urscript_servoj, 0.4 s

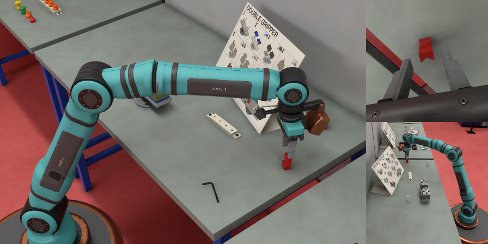R joints 41 24 71 0 85 -14, 694 -544 76, 0 0 -100, 44 90 0, 44. Base. Camera -162 -1376 1119, 41 67 -62, 82 -57 -8
servoj([0.7112, 0.4142, 1.2409, 0.0049, 1.4838, -0.2515])
rq_move(153)
set_base([0.000, 0.000, 0.0000])

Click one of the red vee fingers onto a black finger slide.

servoj([0.7110, 0.4160, 1.2937, 0.0050, 1.4287, -0.2499])
